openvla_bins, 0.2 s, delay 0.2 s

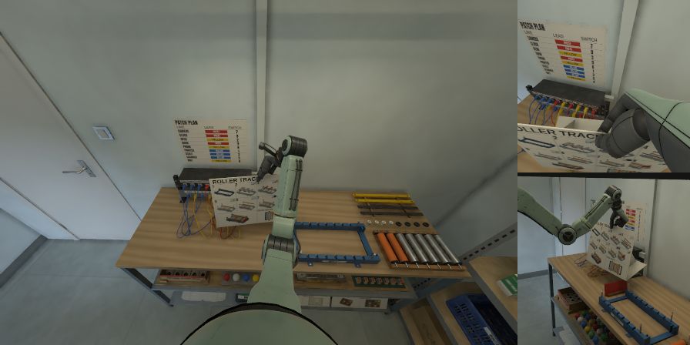R 2 20 817, -49 75 44, 9 -47 88, 0, tips 19 45 148, 23 60 150, 8 54 76, -14 52 68. Base. Head 0 41. Camera 963, 0 -75 -66

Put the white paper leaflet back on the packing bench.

91 136 129 128 128 128 0 128 128 128 128 128 128 128 128 128 128 128 128 128 128 128 128 128
